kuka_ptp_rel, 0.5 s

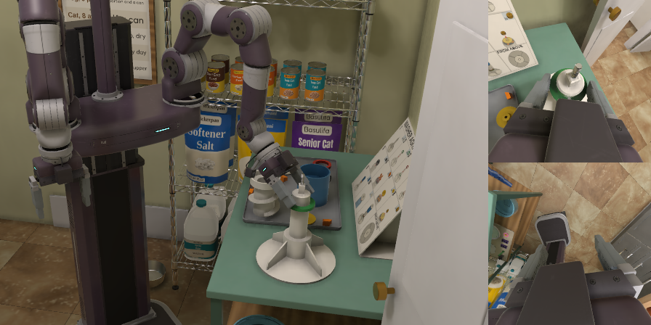R joints 16 10 22 127 0 21 -16, 320 -262 273, 0 0 -100, 0 -100 0, 94. L joints 16 26 48 109 0 -53 0, 464 308 200, 73 22 -65, 28 -96 0, 72. Torso joints 843. Base. Camera 1469 -553 968, -74 50 -46, 55 84 3

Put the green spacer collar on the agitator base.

R: PTP_REL {A1 0.09, A2 -0.05, A3 0.03, A4 0.07, A5 0.05, A6 -0.07, A7 -0.13}
L: PTP_REL {A1 -0.14, A2 16.21, A3 3.36, A4 -13.67, A5 0.14, A6 -5.93, A7 0.00}
L: GRIP(62.5)
